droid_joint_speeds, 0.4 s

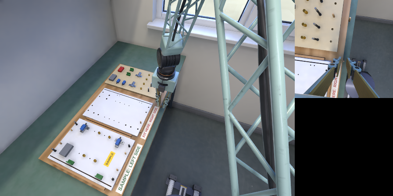R joints -33 41 121 0 18 33, 575 355 47, 0 0 -100, 0 -100 0, 22. Torso joints 126. Camera 51 239 750, 59 24 -78, 38 -93 0

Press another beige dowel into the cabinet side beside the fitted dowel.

[0.00, 0.02, 0.00, 0.00, -0.01, 0.00, 0.88, 0.000]
